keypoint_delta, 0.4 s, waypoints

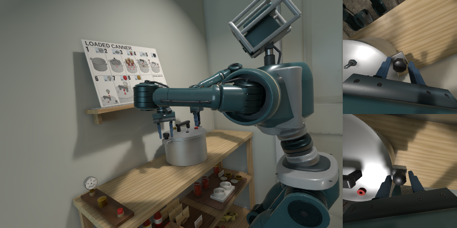R 142 217 1093, 1 100 0, 38 0 92, 46. L -53 219 876, 0 100 0, -99 0 -13, 46. Base. Camera 397, -2 13 99, 99 12 0

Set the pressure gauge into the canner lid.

R510470505511500497489500503 L487470452462496506510504526 B500500500
